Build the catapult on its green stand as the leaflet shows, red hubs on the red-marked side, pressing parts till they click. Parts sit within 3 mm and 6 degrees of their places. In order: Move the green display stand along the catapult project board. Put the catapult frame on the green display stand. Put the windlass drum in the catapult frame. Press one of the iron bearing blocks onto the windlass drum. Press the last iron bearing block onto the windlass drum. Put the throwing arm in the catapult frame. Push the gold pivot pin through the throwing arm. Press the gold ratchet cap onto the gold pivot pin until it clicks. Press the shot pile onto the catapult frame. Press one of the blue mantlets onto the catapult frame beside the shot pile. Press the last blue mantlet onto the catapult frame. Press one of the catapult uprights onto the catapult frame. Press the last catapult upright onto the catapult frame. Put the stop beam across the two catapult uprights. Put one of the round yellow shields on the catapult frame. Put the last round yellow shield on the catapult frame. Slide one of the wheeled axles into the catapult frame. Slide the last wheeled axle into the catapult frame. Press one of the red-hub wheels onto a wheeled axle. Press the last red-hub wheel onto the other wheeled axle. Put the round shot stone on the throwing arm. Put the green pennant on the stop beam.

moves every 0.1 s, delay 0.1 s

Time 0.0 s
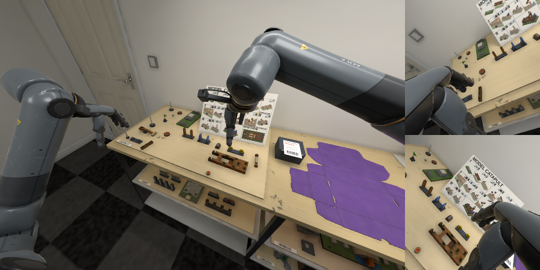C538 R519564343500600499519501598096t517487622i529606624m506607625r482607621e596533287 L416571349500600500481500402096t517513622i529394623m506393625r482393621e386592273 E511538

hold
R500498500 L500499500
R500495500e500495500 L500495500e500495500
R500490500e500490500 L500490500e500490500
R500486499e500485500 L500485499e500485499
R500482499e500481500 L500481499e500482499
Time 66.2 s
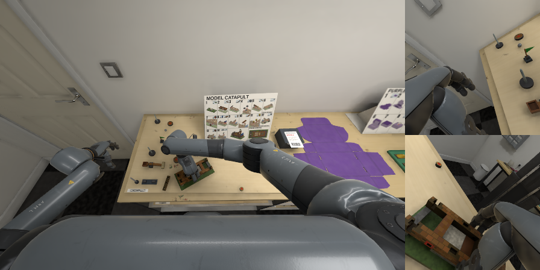C556 R483678314499600498548499412062t518506624i527585625m506585625r486543556e539594300 L390646322500600500527500404081t517502623i528405625m506404625r487460567e381580211 E500556

hold
Rt501515499i499492500m500494499
Rt501500500i500499500m500499500
Rt500499500i500501500m500501500
Rt500499500i500502500m500502500
Rt500499500i500502500m500502500
Rt500498500i500503500m500503500
R500500500t500493500i501507500m500507500r500499504
Rt500495500r500498506
Rt500498500r500497507
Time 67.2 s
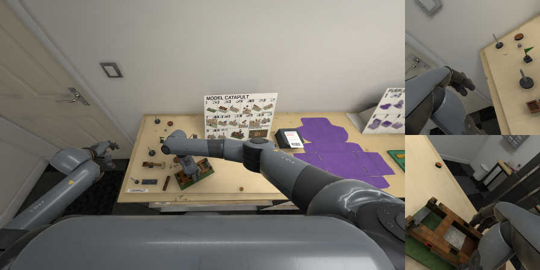C556 R483678314499600498548499412076t517499624i528592625m506592625r487542559e539594300 L390646322500600500527500404081t517502623i528405625m506404625r487460567e381580211 E500556

Rr500499506
hold
hold
R502489500500501500500r500500501
R507480501500503500500t500503500i500497500m500497500
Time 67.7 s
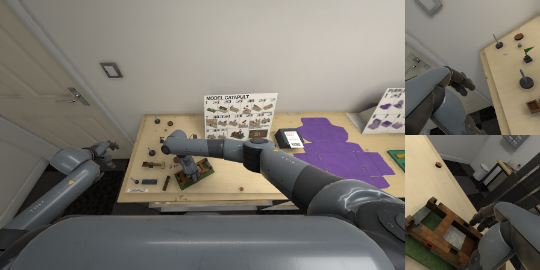C556 R483678314499600498548499412079t517499624i528594625m506594625r487541566e539594300 L390646322500600500527500404081t517502623i528405625m506404625r487460567e381580211 E500556

R524482505500511500500t500508500i499492500m500492500e536489513
R542489509500521500500t500512500i499488500m500488500r500500501e553489510
R552495512500526500500t500512500i499488500m500488500e560494500 L501499500
R556499512499527500500t500511500i499488500m500488500
R557500511499527500500t500510500i499488500m500488500
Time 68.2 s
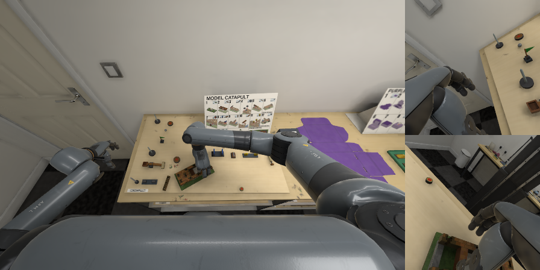C556 R501671318499600500517500402053t517511624i527581625m506581625r487541567e561590303 L390646322500600500527500404081t517502623i528405625m506404625r487460567e381580210 E500556

R555500511500527500500t500509500i499488500m500487500
R555500511500527500500t500509500i499495500m500494500e549497475
R555500511499527500500t500509500i500495500m500495500
R556500512500528500500t500504499i500496499m500496499r500500499
R556500512500528500500t499500500i500497500m500498500r500499500
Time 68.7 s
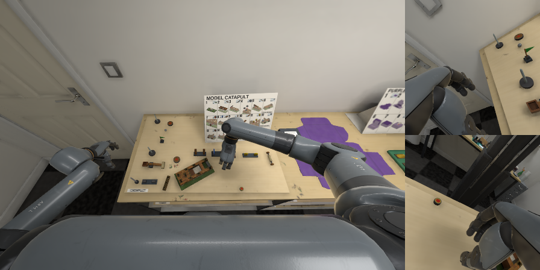C556 R532670325499600500466499406026t517525624i525568625m506568625r487541567e590588292 L390646322500600500527500404081t517502623i528405625m506404625r487460567e381580211 E500556

R556501511500527500500t500502500i500499500m500498500
R555501511500527500500t501511498i500495499m500495498r500500498
R555500512500527500500t500502500i500501500m500501500r500501500
R555500512500527500500i500501500m500502500e519487482
R556500511500527500500m500503501r500500501e517486484
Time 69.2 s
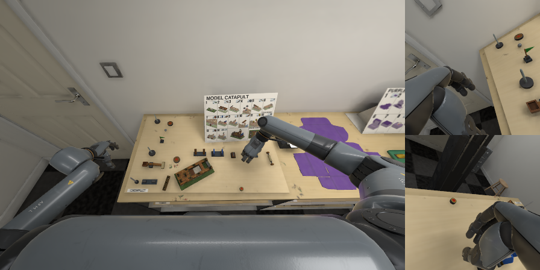C556 R563671331499600500423500436017t517530623i525564624m506564624r487541566e606582279 L390646322500600500527500404081t517502623i528405625m506404625r487460567e381580211 E500556

R556500511500527500500
R554500511500527500500
R551502511500525500500
R542507508500520500500
R529512506500515500500
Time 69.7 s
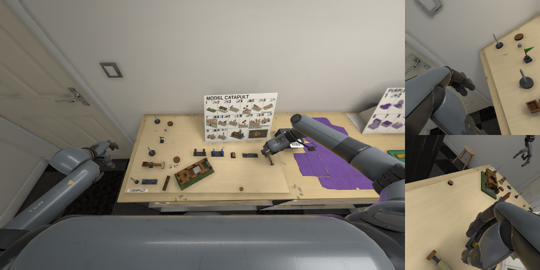C556 R592671338500600500402500481022t517527624i525566624m506566625r487540567e612577272 L390646322500600500527500404081t517502623i528405625m506404625r487460567e381580211 E500556

R515516503500508500500
R504517501
R499511500
hold
R500500500
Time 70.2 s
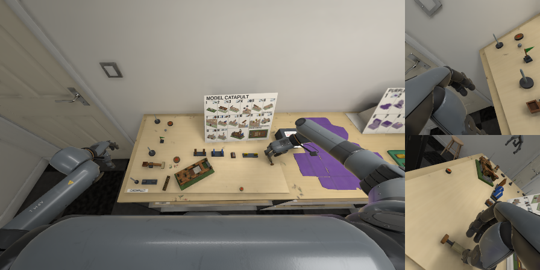C556 R597678339499600500400499491022t517527624i525566624m506566625r487540567e610582273 L390646322500600500527500404081t517502623i528405625m506404625r487460567e381580210 E500556

hold
R500501500
R501507500499501499500
R501514499
R500515499499501500500
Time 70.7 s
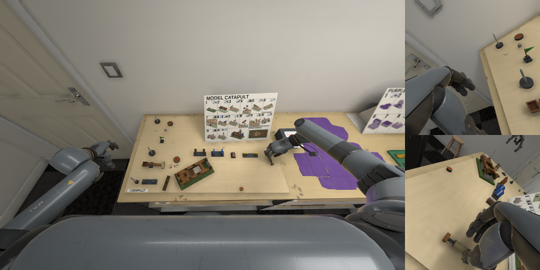C556 R598680339500600499400500492022t517527624i525566624m506566625r487540567e609582274 L390646322500600500527500404081t517502623i528405625m506404625r487460567e381580211 E500556

R500512499
R500510500
R500507500
R500504500
hold
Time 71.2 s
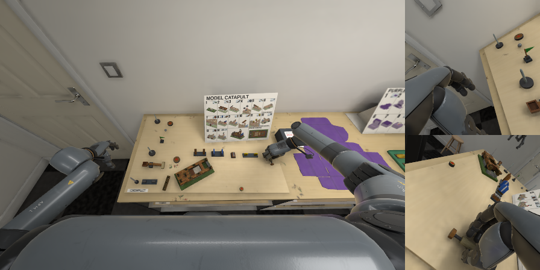C556 R598686338500600499400500492022t517527624i525566624m506566625r487540567e605586276 L390646322500600500527500404081t517502623i528405625m506404625r487460567e381580210 E500556

hold
Rt500503500i500498500m500497500
Rt500506500i500496500m500495500
Rm500495500
Rt500505500i500496500m500495500
Rt500504500i500496500m500495500
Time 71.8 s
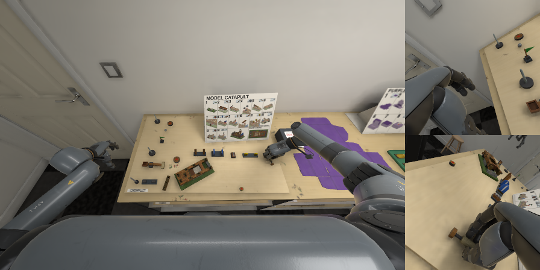C556 R598686338500600499400500492014t517532624i525563624m506562625r487540567e605587276 L390646322500600500527500404081t517502623i528405625m506404625r487460567e381580210 E500556

Rt500499500i500496500m500499500
Rt500504499i500499500m500498499
R500497500t501512496i500497498m500495497r500500498
R500494500t502520493i500494497m500492496r500500497
R500491500t502520493i499491497m500491496
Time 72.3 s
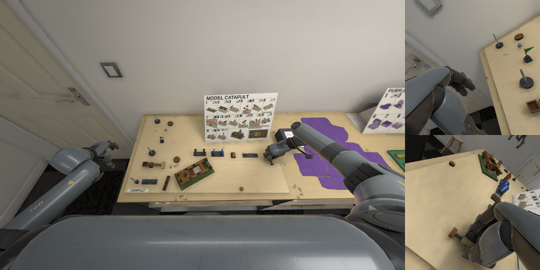C556 R598686338500600499400500492010t517533624i525560625m506559625r487540566e605586276 L390646322500600500527500404081t517502623i528405625m506404625r487460567e381580210 E500556

R500490499r500500497e507491498
R500493499t502518494r500500497e505493500
hold
Rr500500497
hold
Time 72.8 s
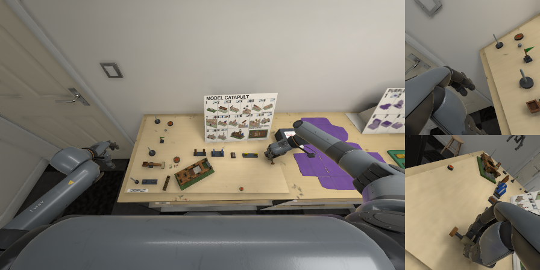C556 R598682338500600499400500492008t517535623i525560624m506559624r487540561e608584275 L390646322500600500527500404081t517502623i528405625m506404625r487460567e381580211 E500556

R500498500
R500489500r500501498
R498478500
R488472499500498501500
R474473496499495503500r500501498
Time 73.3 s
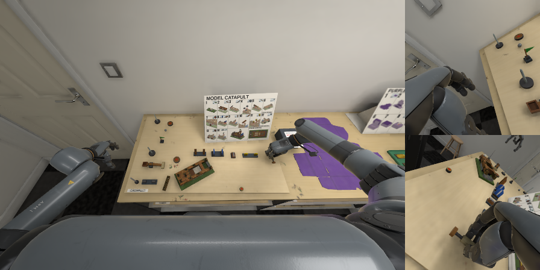C556 R597678338500600499400500492008t517535623i525560625m506559624r487541558e610581273 L390646322500600500527500404081t517502623i528405625m506404625r487460567e381580210 E500556

R459482494499493504500
R449493494500492504500
R446499494499492504500e496504505
R446500494499492504500e494506508
R445500494499491504500e491509509
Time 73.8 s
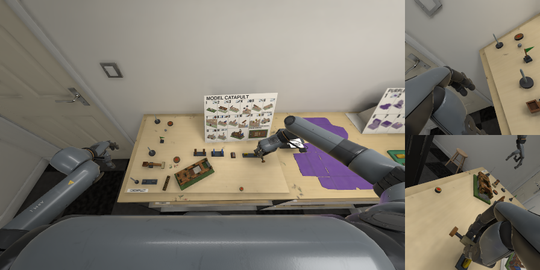C556 R575670335495600497402494480008t517535623i525560625m506559624r486542556e612578271 L390646322500600500527500404081t517502623i528405625m506404625r487460567e381580211 E500556

R445500493499491504500e489511510
R445500493499492504500e487512511
R445500493499492504500e485513512
R446500493499492504500e482514514
R446499494499492504500e480514516
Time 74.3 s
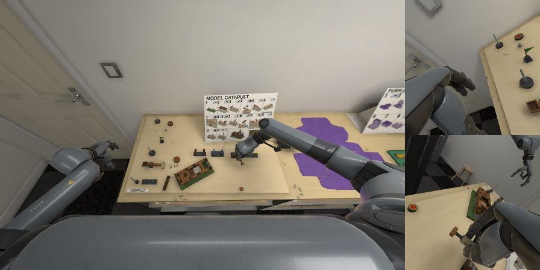C556 R544670331488599494407487465008t517535623i525560625m506559624r486542556e606584277 L390646322500600500527500404081t517502623i528405625m506404625r487460567e381580211 E500556

R446500494498492504500
R446500494498492504500
R451500494499492503500
R458501494499493503500
R468502496499495503500
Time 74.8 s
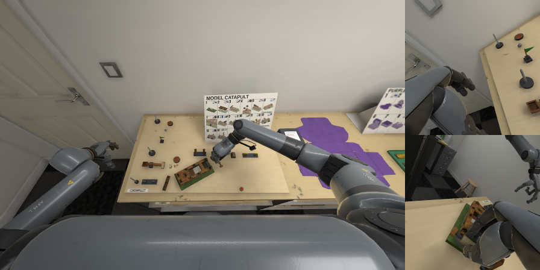C556 R515670327483598489415479451008t517535623i525560625m506559624r486542556e592592285 L390646322500600500527500404081t517502623i528405625m506404625r487460567e381580210 E500556

R477504497499497502500
R487507498500498501500
R495509499
R499506500
hold
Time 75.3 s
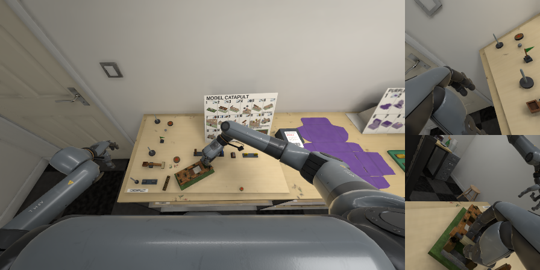C556 R504673326481597486419476447008t517535623i525560625m506559624r486542556e584596289 L390646322500600500527500404081t517502623i528405625m506404625r487460567e381580210 E500556

hold
R500502500500501500500
R499504500499501501500
R499504500
R500504500
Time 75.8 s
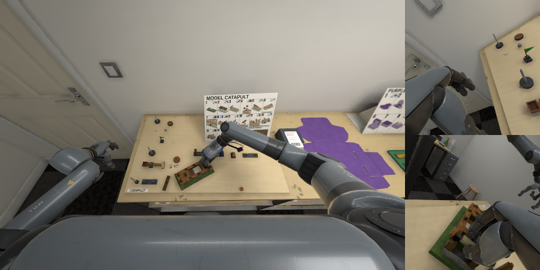C556 R503674326480597486419475448008t517535623i525560625m506559624r486542556e583597289 L390646322500600500527500404081t517502623i528405625m506404625r487460567e381580211 E500556

R500505500
R500506500
R500506500e498499502
R500506500
R501505500
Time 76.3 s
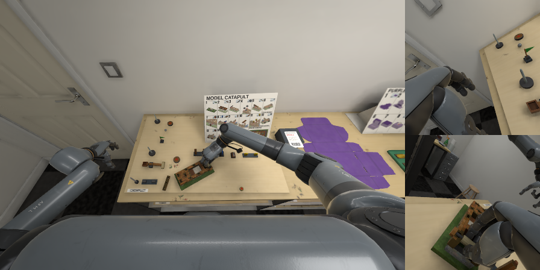C556 R503677326480597486419475448008t517535623i525560625m506559624r486542556e582597289 L390646322500600500527500404081t517502623i528405625m506404625r487460567e381580211 E500556

hold
R500501500
R500501500
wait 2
Rt501509497i500495498m500496498
Rt501500500i500499500m500499500
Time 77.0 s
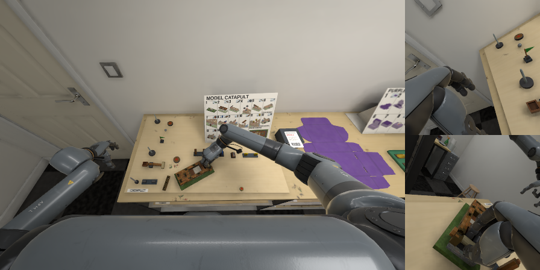C556 R504679326480597486419475448008t517535623i525560625m506559624r486542556e581598289 L390646322500600500527500404081t517502623i528405625m506404625r487460567e381580211 E500556

Rt500499500i500501500m500501500
Rt500499500i500502500m500502500
Rt500499500i500502500m500503500
Rt500498500i500503500m500503500
Rt500497500m500504500
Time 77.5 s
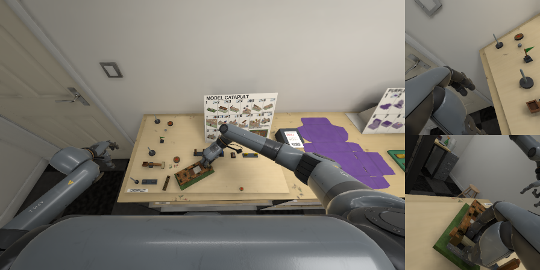C556 R504679326480597486419475448013t517533624i525563625m506561624r486542556e581598289 L390646322500600500527500404081t517502623i528405625m506404625r487460567e381580211 E500556

Rt500498500i500501500
Rm500503500
hold
Rm500503501
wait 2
R501489499500501500500 L506504497500501500500t500493500i499505500m500506500
R505478500500502499500 L512508495500502500500t500488500i499511500m500511500
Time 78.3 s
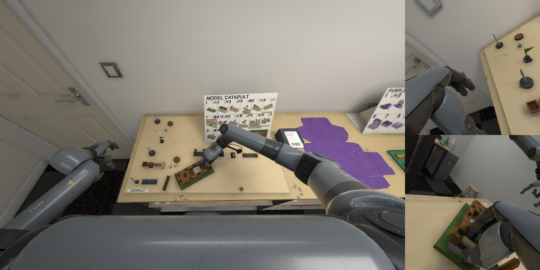C556 R504679326480597486419475448017t517530624i525564625m506564624r486542556e581598289 L390646322500600500527500404081t517502623i528405625m506404625r487460567e381580210 E500556

R522476501501507498500t500499500m500500501r500499503 L516510493500503500500t500487500i499512500m500512500
R539478501502512498500m500499500r500499505 L520512491500504500500t500488500i499511500m500512500
R550482501502515497500r500500506 L524515489500505500500t500489500i499512500m500512500
R553484502501517497500r500499506e541476473 L526516488500505500500t500490500i499512500m500512500
R553485502501517497500r500499505e537473473 L527518488500505500500t500491500i499512500m500512500
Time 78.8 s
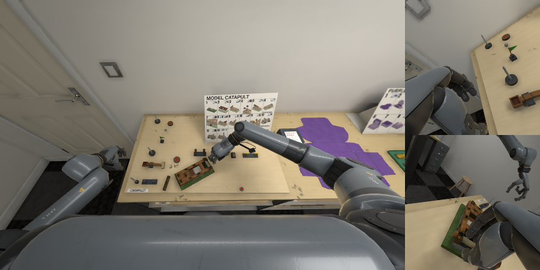C556 R518667327482598492410480461019t517530624i525564625m506565625r487541561e598590281 L399652318500600500520500402048t517485623i526421625m506421625r487460567e384583208 E500556

R553486502501517496500r500499504e533473472 L527519488500505500500t500491500i499506500m500505500
R553486502500517496500e529472471 L527520488500506500500t500492500i499506500m500505500
R553486503500517496500e524471474 L528519487500506500500t500498499i500504499m500503499
R554486503500517496500e520469476 L529518488500505500500t501486496i499511497m500510497r500499498
R554486502500517496500e517468477 L528518488500505499500t500501500i500501500m500501500r500499500
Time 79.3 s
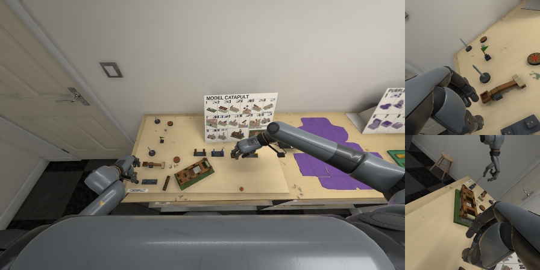C556 R548659328487599499401487493019t517529624i525564625m506565625r487540567e616575266 L414663311499600500510500401023t517473623i525434625m506433624r487460567e391590204 E500556

R553486503500517496500e514468480 L523517490500505499500t501490498i500504499m500504499r500500499
R552486503499517496500 L517515492500504500500t500505502i500495501m500497501r500500501
R552486503499517496500 L513513494500503500500m500498501
R551486503499516496500 L510512495r500500501
R546488503499514496500 L507512497500501500500
